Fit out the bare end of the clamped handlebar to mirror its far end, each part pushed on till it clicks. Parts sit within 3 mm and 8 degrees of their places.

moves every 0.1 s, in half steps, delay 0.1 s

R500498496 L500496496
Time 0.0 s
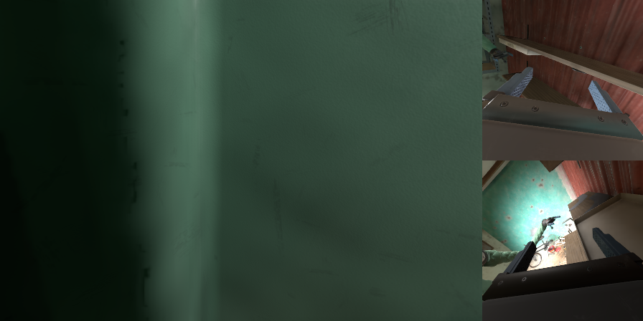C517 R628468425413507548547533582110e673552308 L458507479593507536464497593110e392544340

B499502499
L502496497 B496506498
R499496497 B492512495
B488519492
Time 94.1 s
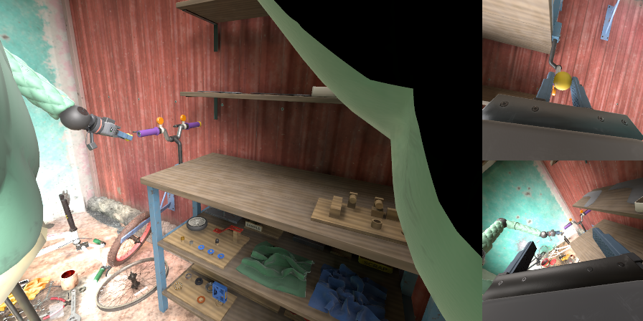C517 R553468398428507569567533567110e567552273 L378552497544547576413501550032e284433403

hold
hold
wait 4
L501494498500502500500
L503492502
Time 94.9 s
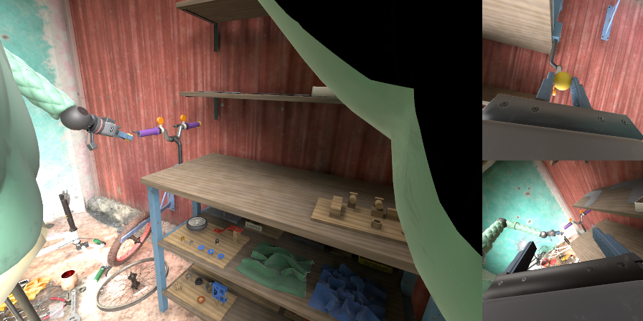C517 R553468398428507569567533567110e568552273 L379552496545547576413501550032e284433403

L506490506
L508490510
L509492512
L510494514499500502500
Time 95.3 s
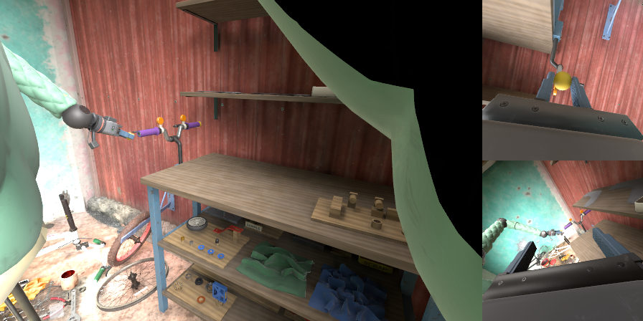C517 R553468398428507569567533567110e568552273 L380551499545547576414501551032e284434404

L509494512
L509494512
L507496511
L507496511
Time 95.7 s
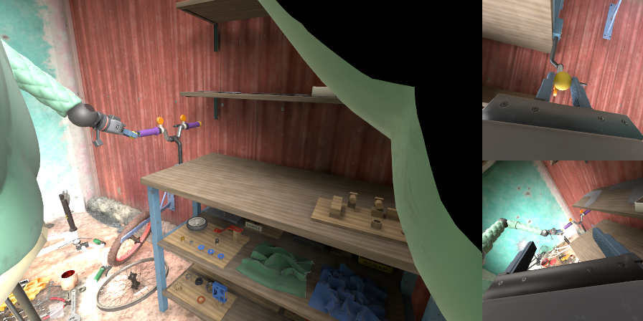C517 R553468398428507569567533567110e568552273 L382551502545548575414501551032e285436405

L507494511
L508496510
L508496510
L510496511
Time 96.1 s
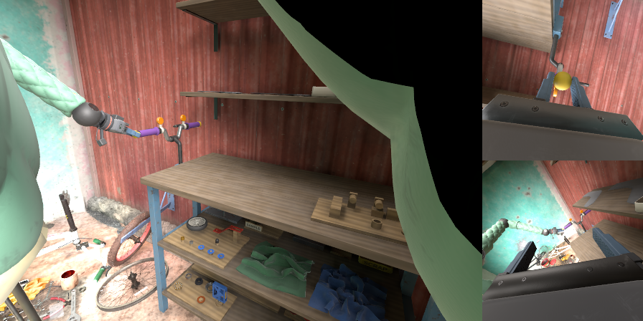C517 R553468398428507569567533567110e567552273 L384550505545548575414501551032e286438406

L509496512
L509496512
L509496512
L512496519
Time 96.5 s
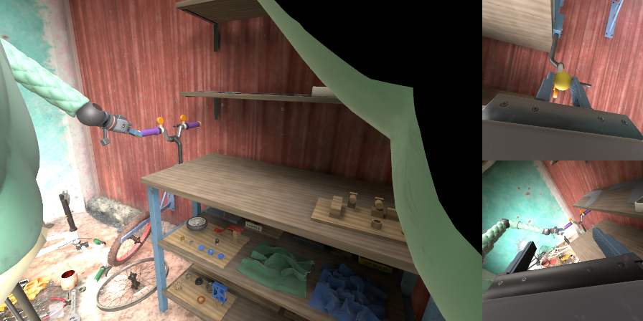C517 R553468398428507569567533567110e567552273 L385550507545548575414501550032e286439407

L512496522
L512496522
hold
hold
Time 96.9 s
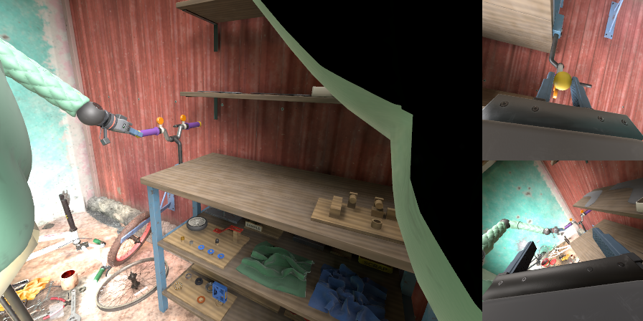C517 R553468398428507569567533567110e567552273 L385550507544549575414501550032e287440408

hold
hold
hold
L513496517
L510496514
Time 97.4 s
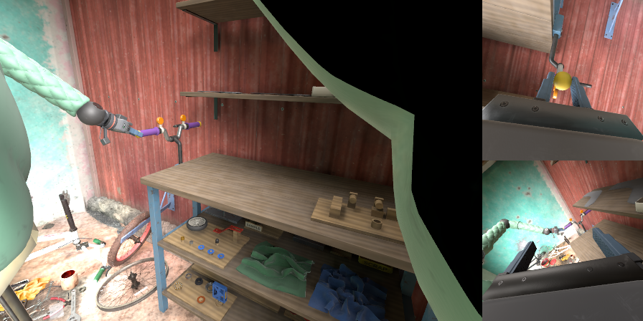C517 R553468398428507569567533567110e567552274 L385550507544549575414501550032e287440408

L506496506
L503496499
L500496496
L500496493
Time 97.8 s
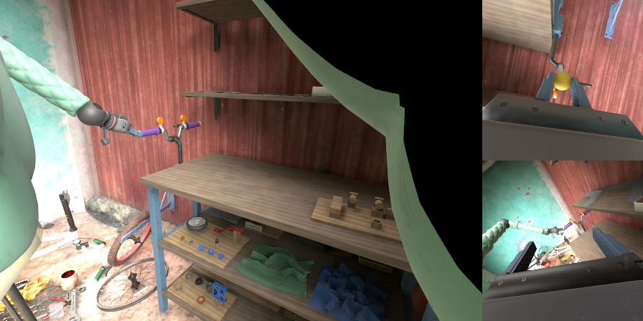C517 R554469398428507569567533567110e568552273 L385550507544549575414501550032e287439407

hold
hold
hold
hold
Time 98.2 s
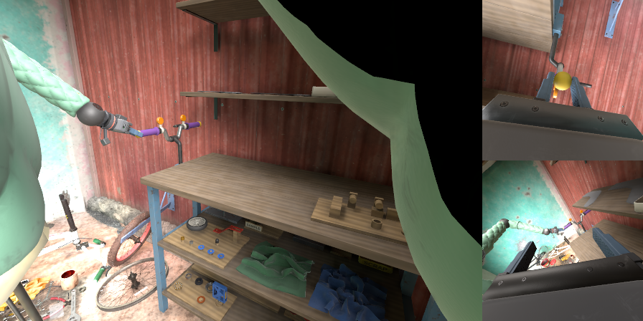C517 R554468398428507569567533567110e568552273 L385550507545548575414501550032e287439407

hold
L498496492501500498524
hold
L498496492
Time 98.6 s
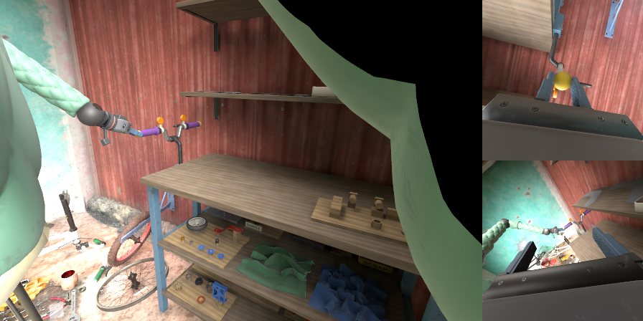C517 R554468398428507569567533567110e568552273 L385550507545548575414501550032e286439407

hold
L500494496
L497494493
L491488485
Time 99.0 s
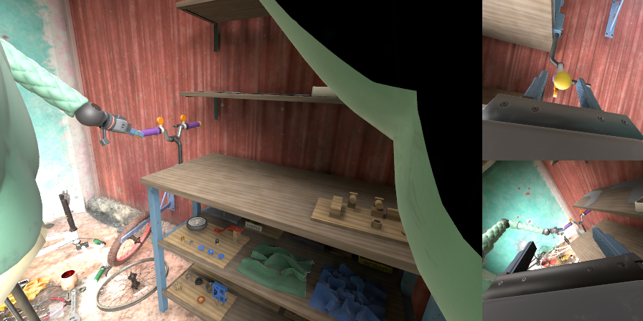C517 R553468398428507569567533567110e567552273 L385550506545548576414502550056e286438407

L484478473499500502500
L477466469496500502500
L468456468492500505500
L464448475488500509500
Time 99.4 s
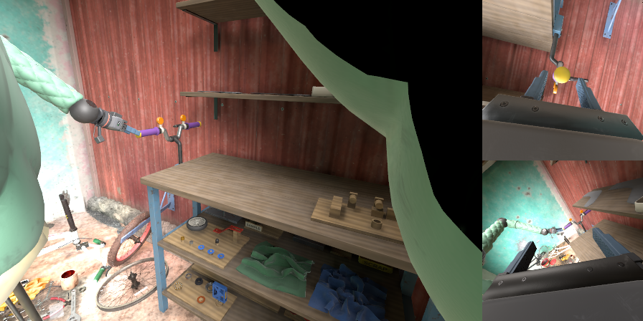C517 R553468398428507569567533567110e567552273 L381546502544550575414501550056e284428402

L463442484482500510500
L468448492482502510500
L474456496485502509500
L482468498489500507500
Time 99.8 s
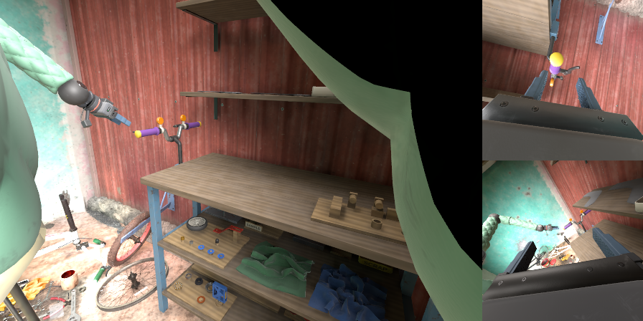C517 R553468398428507569567533567110e567552273 L373535499541561568414501551056e288409398

L490480496
L495490497
L498494496500500500500
hold
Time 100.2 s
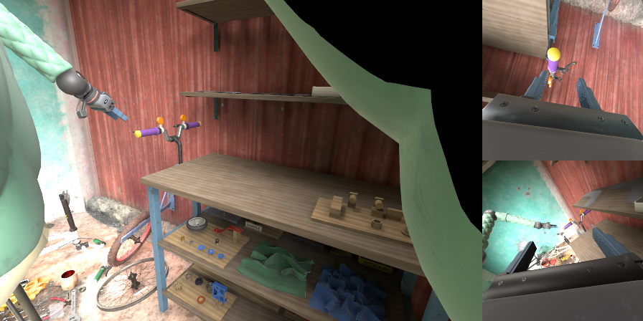C517 R553468398428507569567533567110e568552273 L372532499539565565414501550056e290405398

hold
hold
L499496497
hold
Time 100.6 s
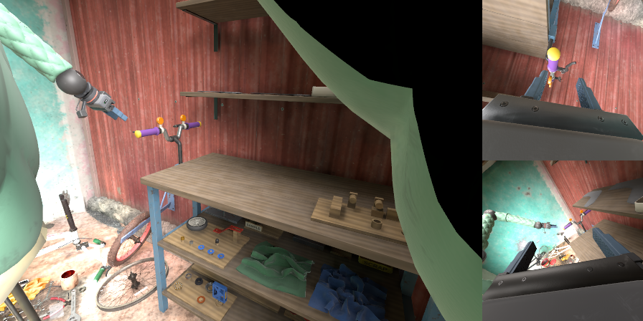C517 R553468398428507569567533567110e568552273 L372532499539565565414501550056e290404398

hold
hold
hold
hold
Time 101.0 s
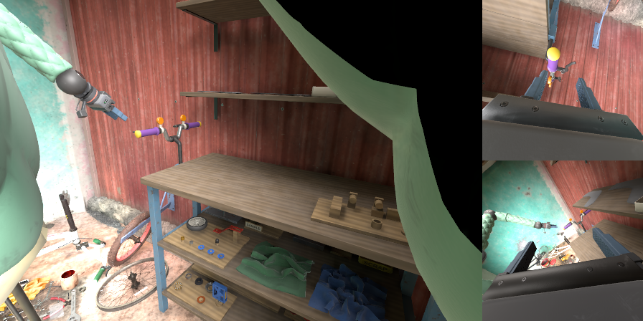C517 R553468398428507569567533567110e568552273 L372532499539565565414501550056e290404398

hold
hold
hold
hold
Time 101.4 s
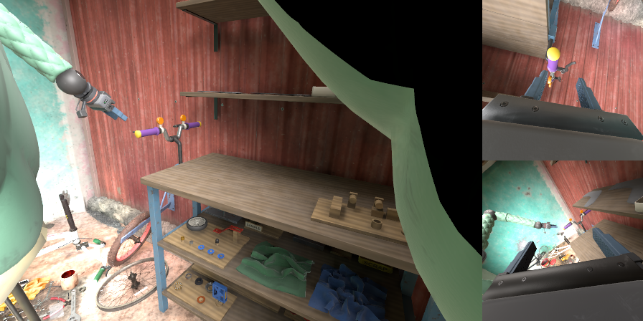C517 R553468398428507569567533567110e567552273 L372532499539565565414501550056e290404398

done
